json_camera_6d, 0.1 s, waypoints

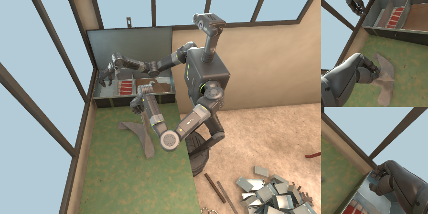R -396 -163 1266, -7 65 76, -95 19 -24, 17, tips 15 31 124, 21 63 125, 4 63 125, -13 63 122, -27 65 110. L -125 20 1121, 21 70 68, 87 18 -46, 0, tips 15 -41 125, 23 -53 126, 4 -48 125, -13 -47 122, -28 -49 109. Base. Camera 1933, 0 -64 -77
{"right": {"position": [-0.396, -0.163, 1.266], "rotation": [0.300, 0.736, -0.607, -0.952, 0.186, -0.245], "gripper": 0.017, "thumb": [0.015, 0.031, 0.124], "index": [0.021, 0.063, 0.125], "middle": [0.004, 0.063, 0.125], "ring": [-0.013, 0.063, 0.122], "little": [-0.027, 0.065, 0.110]}, "left": {"position": [-0.125, 0.020, 1.121], "rotation": [0.445, -0.689, 0.572, 0.870, 0.180, -0.460], "gripper": 0.000, "thumb": [0.015, -0.041, 0.125], "index": [0.023, -0.053, 0.126], "middle": [0.004, -0.048, 0.125], "ring": [-0.013, -0.047, 0.122], "little": [-0.028, -0.049, 0.109]}, "base": [0.000, 0.000, 0.000]}

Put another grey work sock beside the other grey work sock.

{"right": {"position": [-0.396, -0.163, 1.266], "rotation": [0.301, 0.734, -0.610, -0.952, 0.188, -0.243], "gripper": 0.017, "thumb": [0.015, 0.030, 0.124], "index": [0.021, 0.063, 0.125], "middle": [0.004, 0.064, 0.125], "ring": [-0.013, 0.063, 0.122], "little": [-0.028, 0.065, 0.110]}, "left": {"position": [-0.134, 0.013, 1.131], "rotation": [0.436, -0.692, 0.575, 0.874, 0.172, -0.455], "gripper": 0.000, "thumb": [0.020, -0.082, 0.102], "index": [0.018, -0.030, 0.115], "middle": [0.005, -0.037, 0.119], "ring": [-0.013, -0.047, 0.122], "little": [-0.028, -0.049, 0.109]}, "base": [0.000, 0.000, 0.001]}
